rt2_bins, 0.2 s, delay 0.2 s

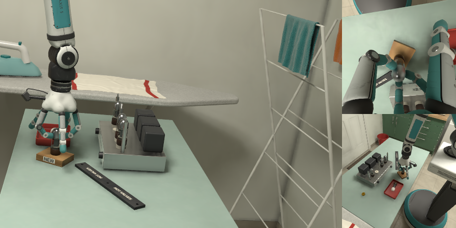R 365 155 73, 0 0 -100, 83 55 0, 24, tips 0 -21 132, 103 -34 138, 11 16 132, -11 16 132, -100 -33 140. Camera 481 -1260 603, 15 95 -28, 98 -11 14

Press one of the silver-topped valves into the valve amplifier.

0 128 128 134 128 128 128 241 128 128 128 128 128 128 128 128 128 128 128 128 128 128 128
